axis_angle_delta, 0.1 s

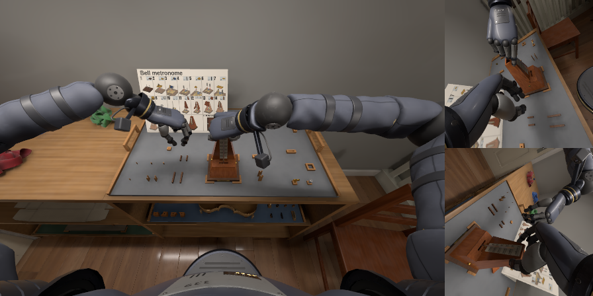R 476 -2 1041, 51 -2 -86, 1 100 -1, 25, tips 15 19 124, 16 72 125, 7 45 63, -10 42 56, -22 42 51. L 475 147 1027, 0 0 -100, -26 97 0, 13, tips 15 -33 124, 24 -60 125, 6 -61 126, -10 -40 66, -22 -39 60. Base. Head 0 50. Camera 127 0 1411, 64 0 -77, 0 -100 0

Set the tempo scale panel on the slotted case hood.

right position: 0.1 0.0 -0.6; gripper: 1.0; thumb: 0.1 1.6 -0.3; index: 0.2 -1.5 -0.4; middle: 0.0 0.0 0.0; ring: 0.0 0.0 0.0; little: 0.1 0.0 0.0
left position: 0.0 0.0 0.0; gripper: 1.2; thumb: 0.0 0.0 0.0; index: 0.0 0.0 0.0; middle: 0.0 0.0 0.0; ring: 0.0 0.0 -0.1; little: 0.0 0.0 0.0
base: 0.0 0.0 0.0
head: 0.1 -0.1
